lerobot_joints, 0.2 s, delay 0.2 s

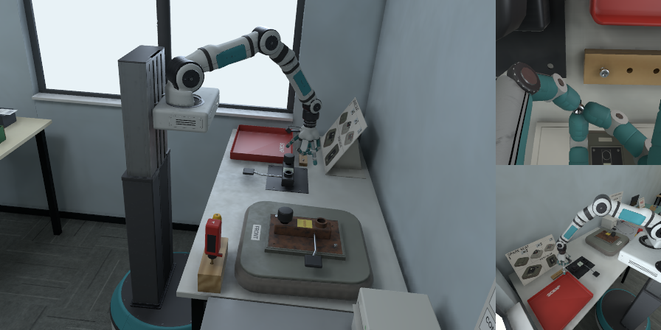R joints -33 66 77 0 36 -3, 577 341 70, 1 1 -100, 81 59 2, 8, tips 0 -12 132, 106 -34 135, 7 10 132, -7 10 132, -106 -34 135. Torso joints 826. Base. Camera 393 -1548 948, -4 89 -45, 100 8 5
{"j1.pos": -33.4, "j2.pos": 65.9, "j3.pos": 77.0, "j4.pos": -0.2, "j5.pos": 36.0, "j6.pos": -2.5, "grip.pos": 5, "thumb_x.pos": 0.0, "thumb_y.pos": -11.6, "thumb_z.pos": 132.5, "index_x.pos": 105.9, "index_y.pos": -34.4, "index_z.pos": 135.1, "middle_x.pos": 7.5, "middle_y.pos": 9.6, "middle_z.pos": 132.3, "ring_x.pos": -6.9, "ring_y.pos": 10.2, "ring_z.pos": 132.1, "little_x.pos": -105.7, "little_y.pos": -34.2, "little_z.pos": 135.3, "t1.pos": 826.4, "forward.pos": 0.0, "left.pos": 0.0, "turn_left.pos": 0.0}

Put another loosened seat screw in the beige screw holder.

{"j1.pos": -37.9, "j2.pos": 72.0, "j3.pos": 67.1, "j4.pos": 0.9, "j5.pos": 39.5, "j6.pos": -9.4, "grip.pos": 4, "thumb_x.pos": 0.0, "thumb_y.pos": -10.6, "thumb_z.pos": 131.9, "index_x.pos": 105.8, "index_y.pos": -34.3, "index_z.pos": 135.1, "middle_x.pos": 6.1, "middle_y.pos": 9.5, "middle_z.pos": 132.1, "ring_x.pos": -6.5, "ring_y.pos": 9.0, "ring_z.pos": 131.1, "little_x.pos": -105.6, "little_y.pos": -34.1, "little_z.pos": 135.4, "t1.pos": 826.5, "forward.pos": -0.1, "left.pos": -0.2, "turn_left.pos": 0.0}
